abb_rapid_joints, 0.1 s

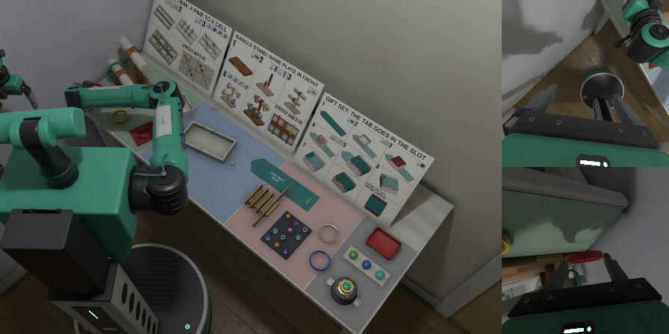R joints 81 -6 -103 74 -150 74 -69, 698 168 65, 78 2 -62, 15 97 21, 69. L joints -17 129 29 127 125 -74 48, 419 300 296, 0 0 -100, 0 -100 0, 110. Torso joints 597. Base. Camera -542 -501 1456, 53 2 -85, 2 -100 -1
T_ROB_R: MoveAbsJ [80.7,-5.9,-102.7,74.1,-149.6,74.2,-68.8], vmax, fine, tool0;
T_ROB_R: g_MoveTo 69.2;
T_ROB_L: MoveAbsJ [-16.8,129.4,29.0,127.1,124.8,-73.5,47.9], vmax, fine, tool0;
T_ROB_L: g_MoveTo 110.0;
Set_torso [597.0];
Set_base [0.0,0.0,0.0];

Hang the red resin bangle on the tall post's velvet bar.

T_ROB_R: MoveAbsJ [80.7,-5.5,-98.3,73.4,-147.1,76.2,-64.1], vmax, fine, tool0;
T_ROB_R: g_MoveTo 59.3;
